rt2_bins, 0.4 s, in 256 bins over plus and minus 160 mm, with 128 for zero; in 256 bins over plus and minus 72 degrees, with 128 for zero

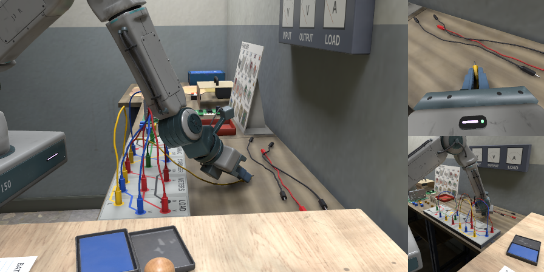R 660 91 15, 54 55 -64, 72 -69 0, 10. Base. Camera 695 -800 354, -13 96 -26, 99 14 -1

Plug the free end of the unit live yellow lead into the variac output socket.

0 124 130 149 124 133 131 255 128 128 128
